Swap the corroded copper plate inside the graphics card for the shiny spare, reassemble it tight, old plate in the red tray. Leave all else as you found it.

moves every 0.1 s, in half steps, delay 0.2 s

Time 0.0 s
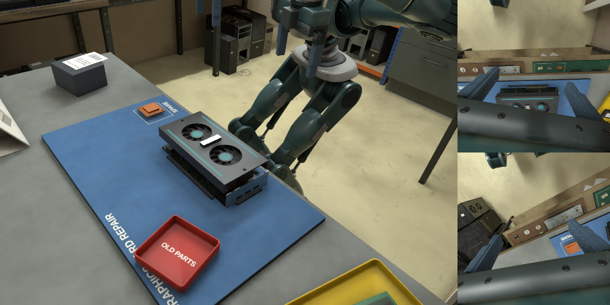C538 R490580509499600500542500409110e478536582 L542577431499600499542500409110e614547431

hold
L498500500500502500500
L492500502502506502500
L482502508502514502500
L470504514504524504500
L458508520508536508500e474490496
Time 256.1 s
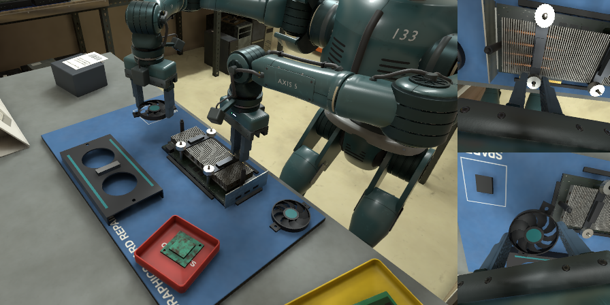C538 R462610429500600500589500454076e477560502 L513619401499600500453500588022e569557351

L500502502502574500500
L500502502500528500500
hold
hold
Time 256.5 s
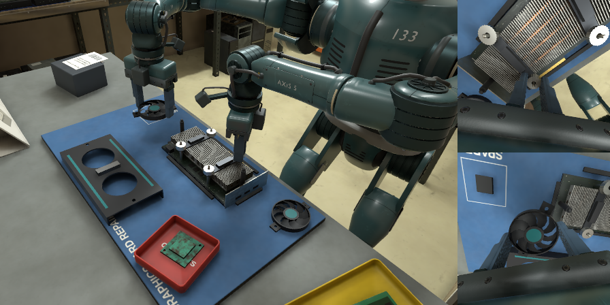C538 R462610429500600500589500454076e477560502 L513619401500600500526500596022e569558351

L500502502500500500510
L500502502500500500505
hold
hold
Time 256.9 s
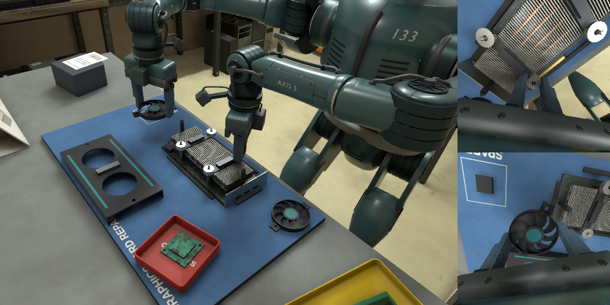C538 R462610429500600500589500454076e477560502 L513619401500600500529500596027e569558351

hold
hold
hold
hold
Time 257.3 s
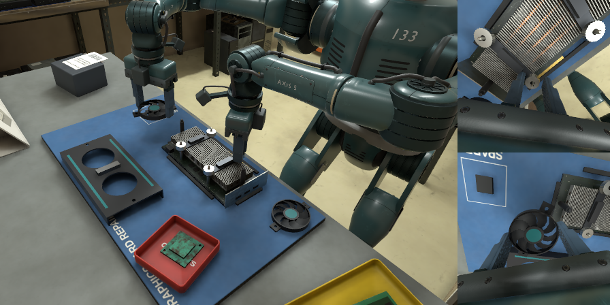C538 R462610429500600500589500454076e477560502 L513619401500600500529500596027e569558351

L500498500500472500508
L500496500500426500500e502486500
L500492500500390500500
L500490500500378500500
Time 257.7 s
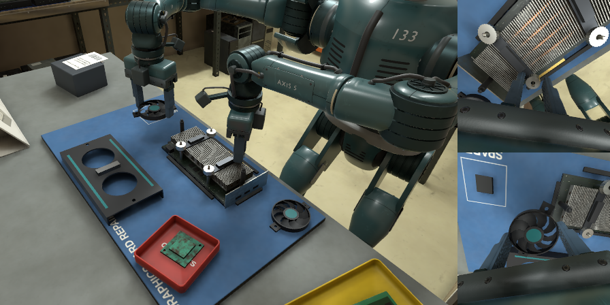C538 R462610429500600500589500454076e477560502 L513619401500600500522500598030e569558351

L500492500500376500500e500488502
L500496498500378500500e500486502
L500498500498378500500
L500500500498376500500e502486502
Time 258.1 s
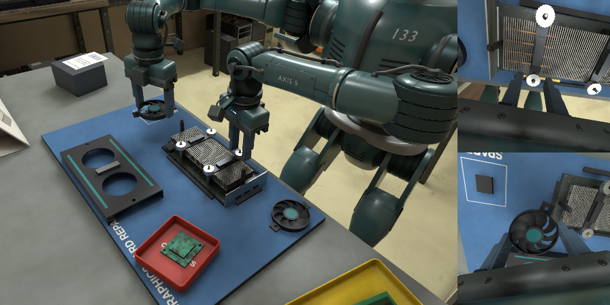C538 R462610429500600500589500454076e477560502 L513617401500600501434500575035e569555351

L500500500500376500500
L500500500500378502500
L500500500500376500500e502484502
L502500498498374500500
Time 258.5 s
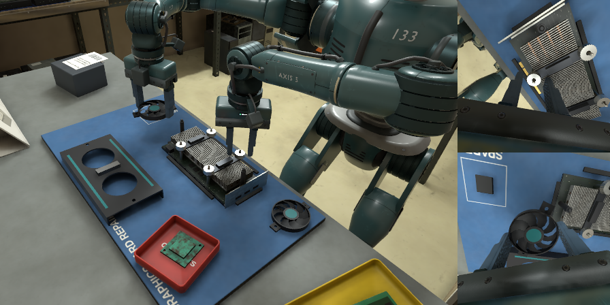C538 R462610429500600500589500454076e477560502 L513617402500600501400500495035e569553352

L500502498498376500500
L500502500500378500500e500488504
L500500500500376500500
L502500498500376500500e500482506
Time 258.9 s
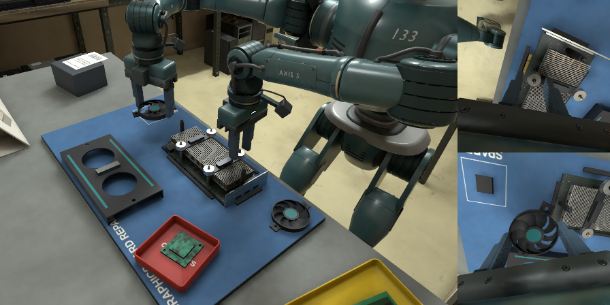C538 R462610429500600500589500454076e477560502 L513617402500600500442500419035e569550352

L500500500500376500500
L500500500500376500500e500480508
L500502500500378500500
L500506500500378502500e500478510
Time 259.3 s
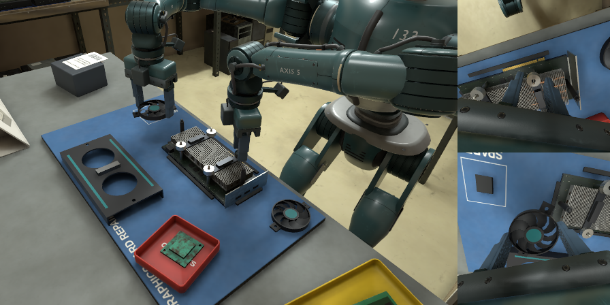C538 R462610429500600500589500454076e477560502 L513617401500600500528500404035e569546353

L500508500500376500500
L500508500500376500500e498478514
L500508500500402500465
L500504500498450500500
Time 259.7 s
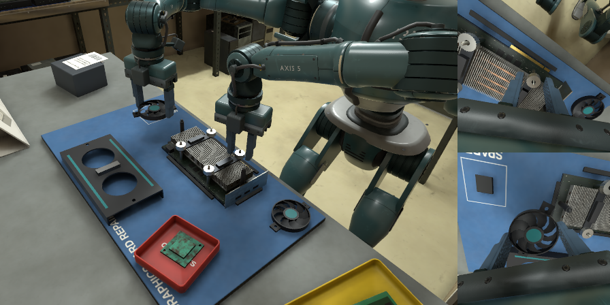C538 R462610429500600500589500454076e477560502 L513618401500600501592500461035e569542355

hold
hold
hold
L500500500500500500500
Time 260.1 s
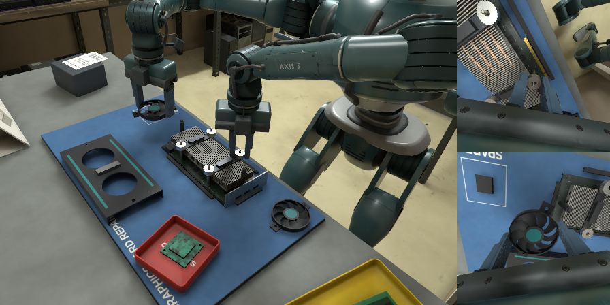C538 R462610429500600500589500454076e477560502 L513619402500600500600500494022e569540357

L500500500500526500500
L500500500500574500500
L500502500502610500500e500522488
L500502500502622500500
L500502500502624500500
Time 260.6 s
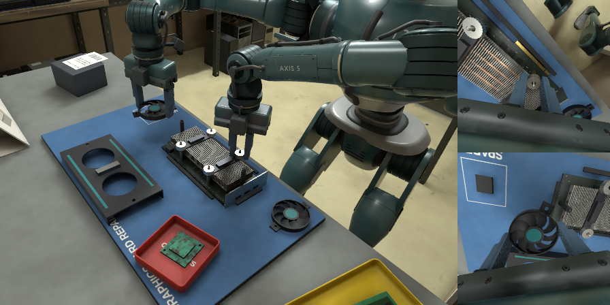C538 R462610429500600500589500454076e477560502 L513619402500600500595500470022e569542356

L500502500500624498500e500520492
L500502500500622498500
L500502500500624500500e500516494
L500502500500626500500
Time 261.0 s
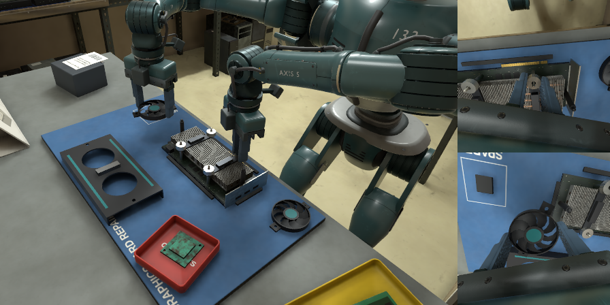C538 R462610429500600500589500454076e477560502 L513619401500600500527500404022e569546354

L500502502500622500500
L500502502500622498500e498514498
L500502502500624498500
L500502502500624498500
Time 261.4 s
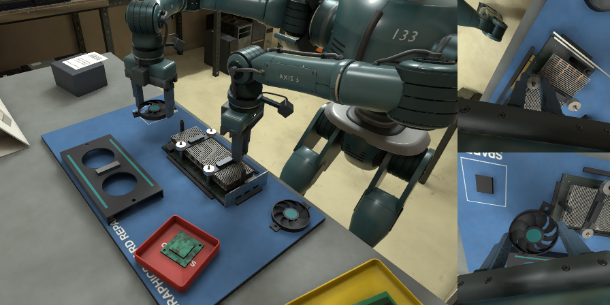C538 R462610429500600500589500454076e477560502 L513619401499600500441500419022e569550352

L500502502502624498500e500510498
L500502502502624498500
L500502502500626498500
L500502502500624498500e498512500
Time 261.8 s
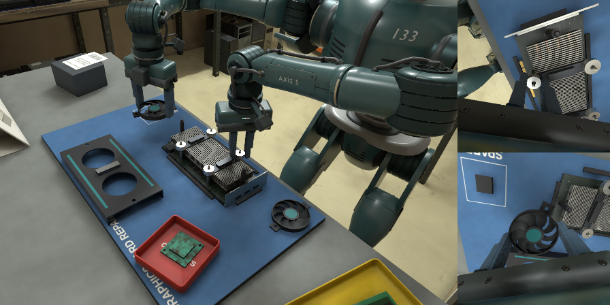C538 R462610429500600500589500454076e477560502 L513619401499600500401499484022e569553351

L500502502500622498500
L500502502500624498500
L500502500502626500500e500508498
L500502500502626500500
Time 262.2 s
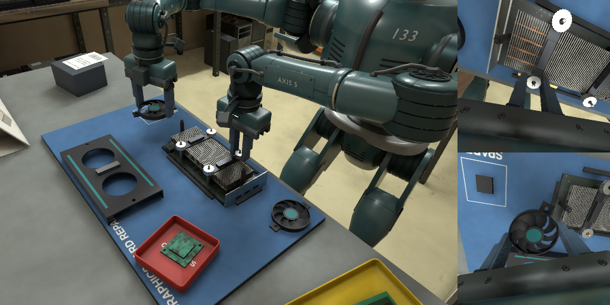C538 R462610429500600500589500454076e477560502 L513619401500600500434500575022e569555351

L500502502500626500500
L500504502500600500500
L500504502500552500500
hold
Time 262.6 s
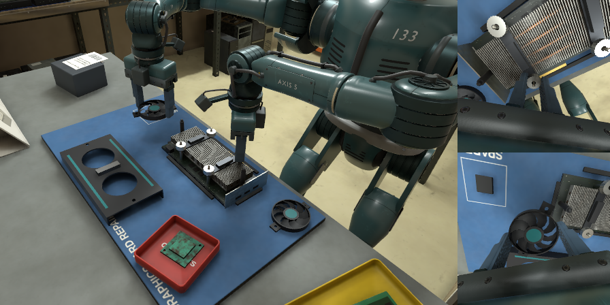C538 R462610429500600500589500454076e477560502 L513619401500600500516500599022e569557351

hold
L502504502500504498510
L502504502500504498505
hold
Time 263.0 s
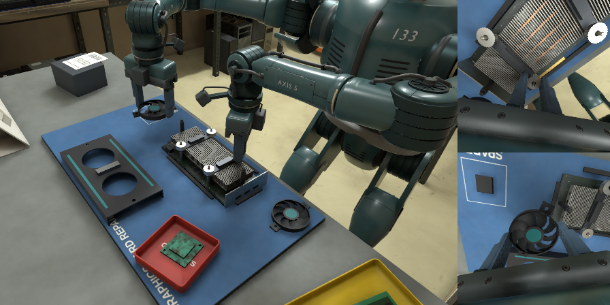C538 R462610429500600500589500454076e477560502 L513619401499600500527500596021e569558351

hold
L500502502
R504500496500496500500 L500494502
R512500494500494500500 L500486502
R524498488500492500500 L500472500e502482500
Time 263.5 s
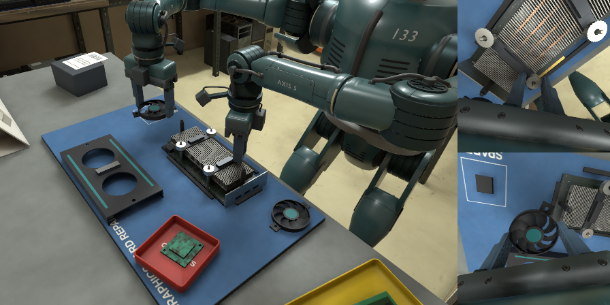C538 R462610429500600500589500454076e477560502 L513619401500600500529500596027e569558351

R534498482500490500500 L500464498500494500540e506474498
R542496476500488500500 L504464492500470502540e508476494
R546496474500488500500 L510468484500440500540e516476486
R550494471500488500500 L522472470500412500540e526476474
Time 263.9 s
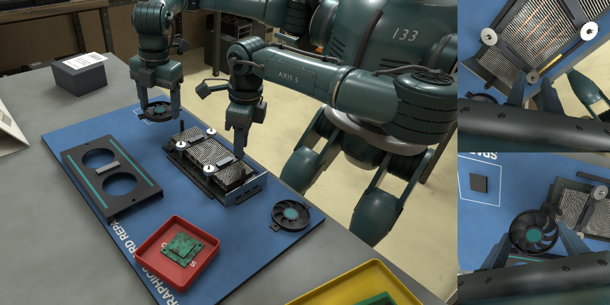C538 R465610427500600500591500458076e477560500 L513615402500600500529500596026e569555351

R550496471500488500500 L532478458500394500540e536478464
R550498471500490500500 L536486452500388502540e542482460
R548502472500490500500 L535492450500386500500e544482462
R544506476500488498500 L537498450500386500500e546482464
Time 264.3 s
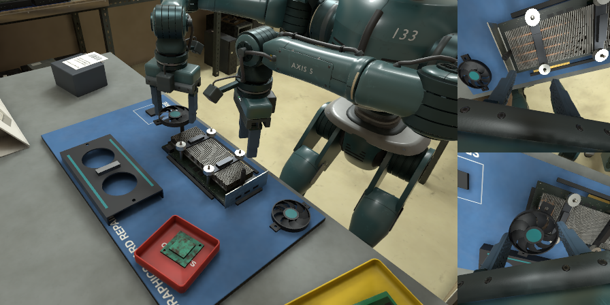C538 R475609421499600500594501467076e476559495 L516609397500600500481500598059e574550346

R538508480500488498500 L537504450500386500500e546484466
R526508486500490500500 L537510450500386500500e546488468
R514506490500494500500 L535514450500384500500e544492472
R506504496500496500500 L534522454500386500500e542496474
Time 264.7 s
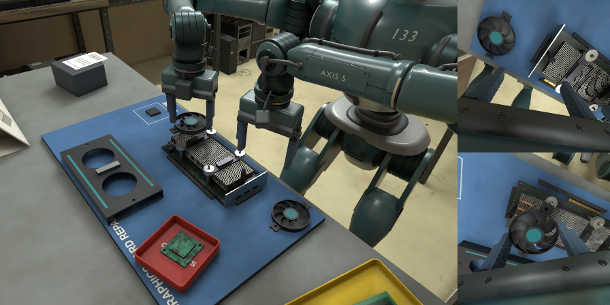C538 R486610415500600500597500475076e475559489 L524608385499600500410499543094e584546338

R502502500 L534528456500386498500e540498476
L532532458500386498500e536500480
L528538460500384500500e532506482
L524540468498386500500e526504486
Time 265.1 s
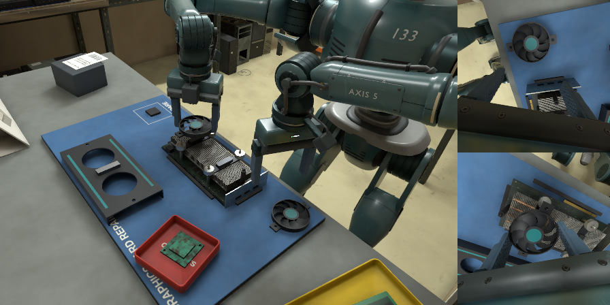C538 R488610414499600500598500479076e475559487 L532612374499600500408499461094e593545331

L518536476500388500500
R500500500 L512528486500402500500
L506518492500424500500
L502508496500456500500
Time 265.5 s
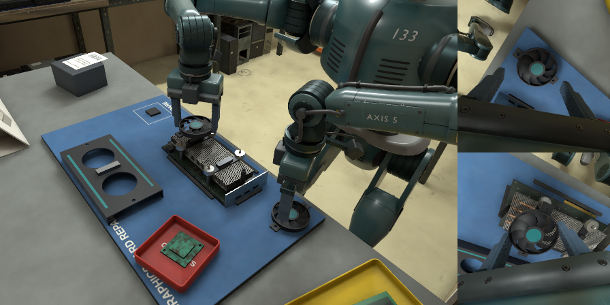C538 R488611414500600500598500479076e475559487 L537620367500600500467500406094e599546328

L502502498
L502500500500498498500
L500500500
L498500500500500500500
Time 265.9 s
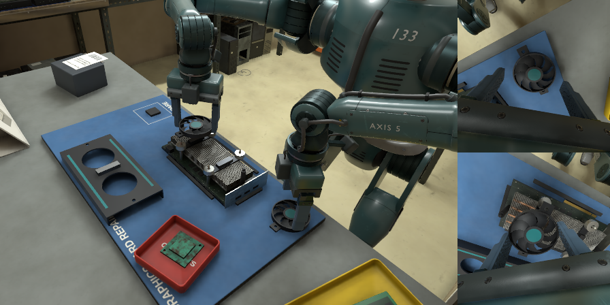C538 R488611414500600500598500479076e475559487 L537622366500600500503500400094e600547328

L500502500
R500504500 L500508500
R500510500 L500514498
R500516500 L500522498e494504502
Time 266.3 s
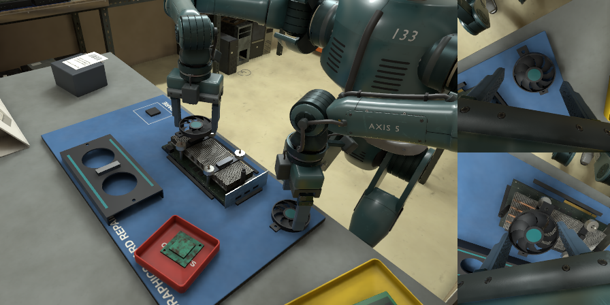C538 R488611414500600500598500479076e475559487 L537622366500600500503500400094e600547328

R500520500 L500526500
R500522500 L498524500
R500522500 L500518500
R500518500 L500510500
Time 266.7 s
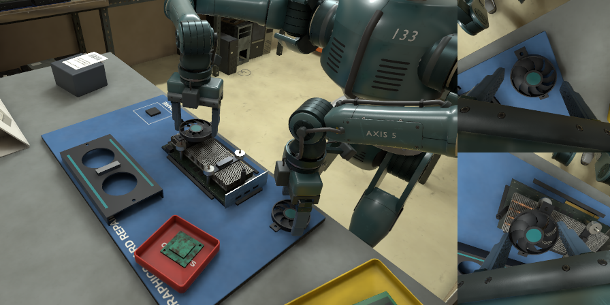C538 R488613414500600500598500479076e475560487 L537626366500600500503500400094e599548328

R500514500
hold
R500504500
L500500500500500500460
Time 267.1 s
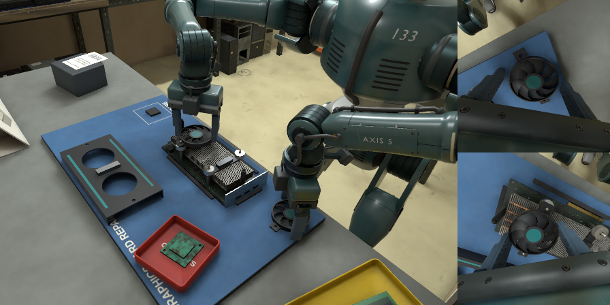C538 R488617414500600500598500479076e474562487 L537629366500600500503500400094e598550328

L500500500500500500460
L500500500500500500460
L500500500500500500460
L500500500500500500490
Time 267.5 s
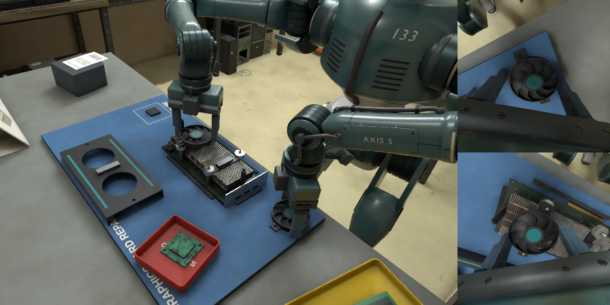C538 R488617414500600500598500479076e474562487 L537629366500600500503500400085e598550328

L500500500500500500490
L500500500500500500490
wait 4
R500504500500500500510
R500504500500500500508
hold
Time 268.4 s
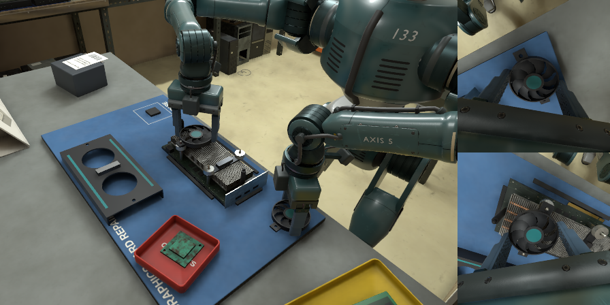C538 R488617414500600500598500479076e474562487 L537629366500600500503500400076e598550328

hold
R500496500 L500496500
R500492500 L500488500
R500484500 L498474502
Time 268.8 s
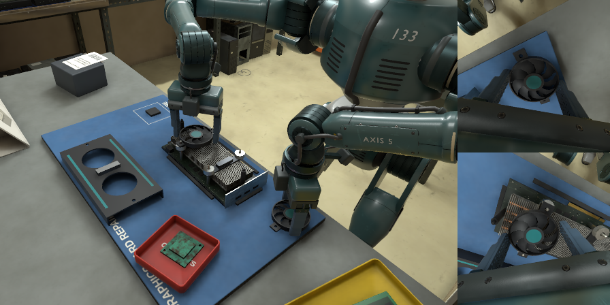C538 R488618414500600500598500479084e474562487 L537629366500600500503500400076e598550328

R500478500 L496464504
R492474496500506500460 L484448512
R478472488500514500460 L466432526
R452476474500522500460 L446430543e452464536
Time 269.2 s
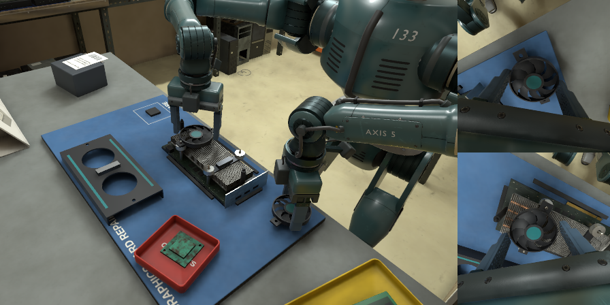C538 R488615414500600500598500479084e474561487 L537624366500600500503500400076e599548328

R424488461500528500464 L431440557e433470551
R405500451500532500500 L419458567e421484561
R399508449500534500500 L411474573e415498569
R399514447500534500500 L413490571e421506573
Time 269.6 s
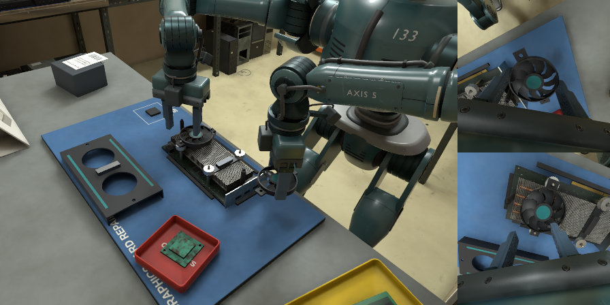C538 R478610409500600500594500465051e474559483 L527610375500600500503500400076e590541335

R399518447500534502500 L423504565
R407520451498534502500 L440514549
R416520457498534502500 L460516530
R434518465498530502500 L480512516500502502500
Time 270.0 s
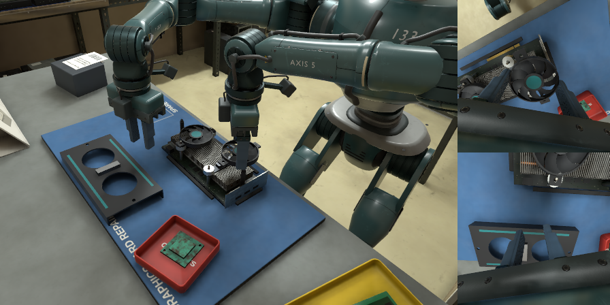C538 R457612398501600501582500442033e475560470 L510608390501600500503500400076e573542350

R456514476500526502500
R478508488500518502500 L498500500
R490504494
R498502498 L500500500
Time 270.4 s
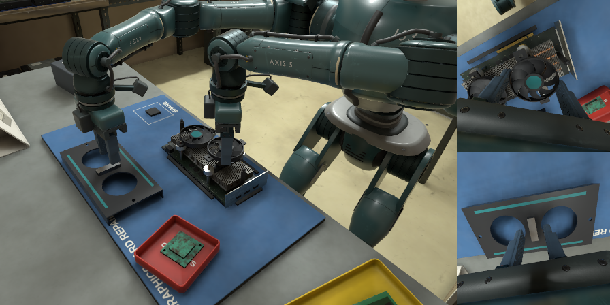C538 R443616391500600500567500426033e477562457 L504610395500600501502501400076e568545355

R500502500500500500500
hold
hold
R500506500 L500504498
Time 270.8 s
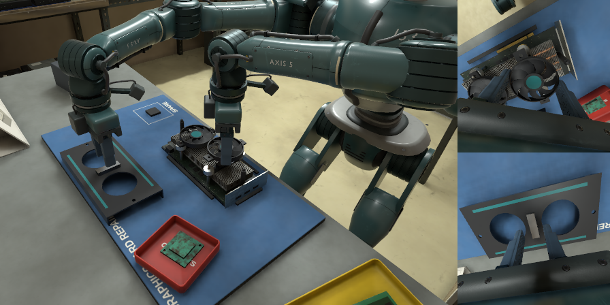C538 R441617391500600500564500423033e478562456 L504610395500600501502501400076e568545355

R500514500 L498510498500498502500
R498524500 L498516500
R498528500 L500520500500500500500
R500526500 L502524500
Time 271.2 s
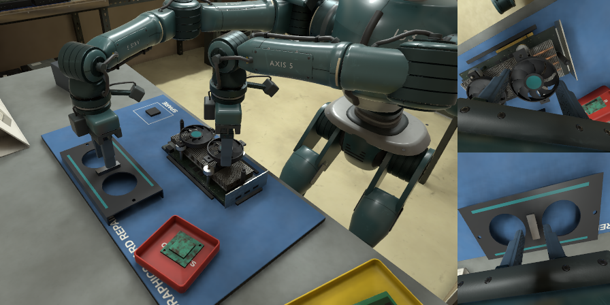C538 R441618391500600500564500423033e478563456 L504611394499600501502501400076e568545355

R500520500 L500524500
R500512500 L500518500
L500512500
hold
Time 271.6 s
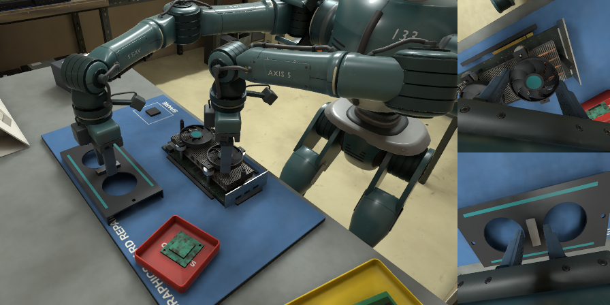C538 R441623391500600500564500423033e478565456 L504615394500600501503501400076e568548355

hold
R500500500500500500467
hold
hold
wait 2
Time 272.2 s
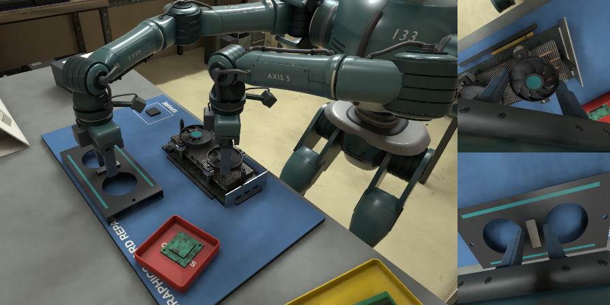C538 R441624391500600500564500423033e478566456 L504616394500600501503501400076e568549355

hold
hold
hold
hold
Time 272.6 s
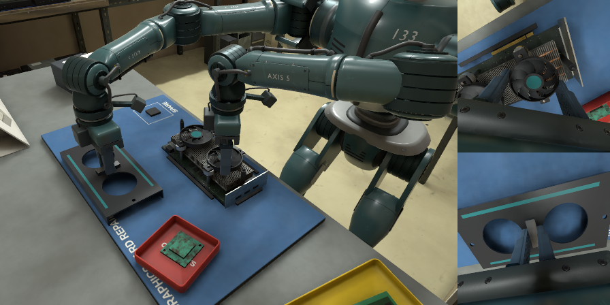C538 R441624391500600500564500423013e478566456 L504616394500600501503501400076e568549355

hold
L500504500500500500510
L500504500500500500508
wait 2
R500494500 L500498500
R500486500 L500492500
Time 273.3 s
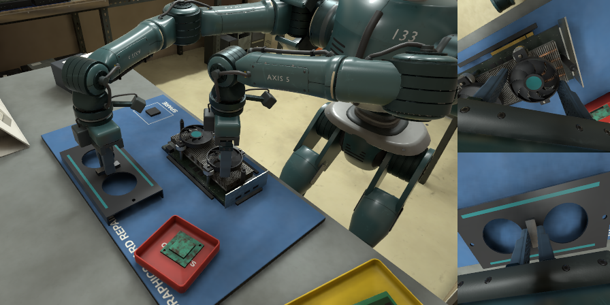C538 R441624391500600500564500423013e478566456 L504617394500600501503501400084e568549355

R502474500 L500484500e502486502
R508466502 L500478500e502480504
R524454506 L506472494e508482496
R548442514e490466538 L514468484e516480486
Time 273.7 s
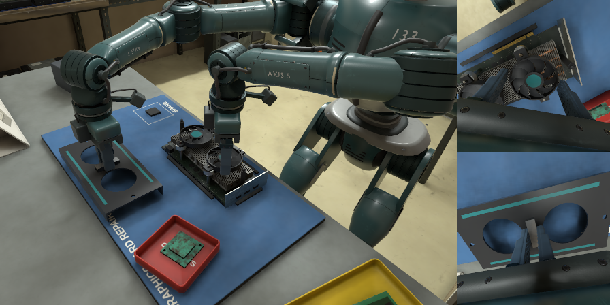C538 R441621391500600500564500423013e477564456 L504615394500600501503501400084e568548355

R572438519 L528466466
R592444523 L545466442
R602458525 L557472425
R608468527 L561478417
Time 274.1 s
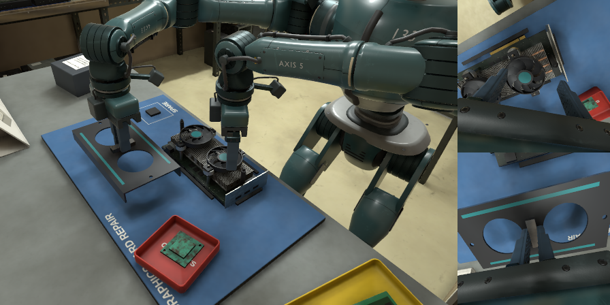C538 R451610393499600500564500423013e476558463 L507609391499600501502501400084e571543352

R610476529 L563482419e573486443
R610484529502500498500 L563484419e575486449
R604494527 L559484423
R596504523502500500500 L553486429
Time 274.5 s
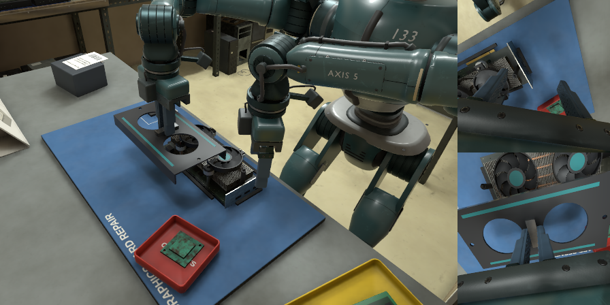C538 R476602399499600499564500423013e475555473 L521603372499600501502501400084e586540338

R574510517 L541490448498500498500
R548512512 L526492466
R524510506 L514494482
R510504502
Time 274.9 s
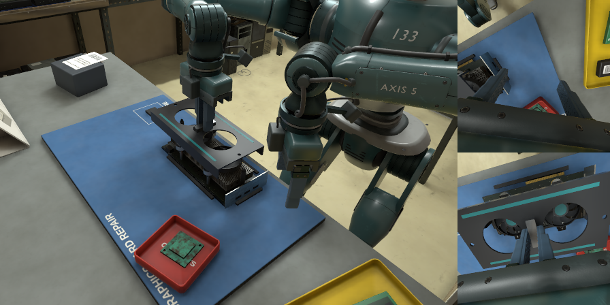C538 R494603403499600500564501423013e475555475 L531601358499600500502500400084e600539330

hold
R500500500
hold
hold
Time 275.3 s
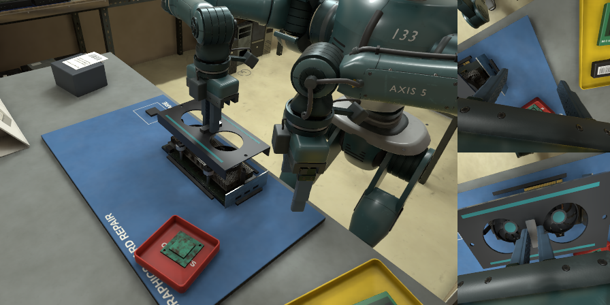C538 R496604403499600500564501423013e475555475 L532600357500600500502500400084e602539329

R498504498
R498512498
R500520498
R500526500
R500530500e500504500
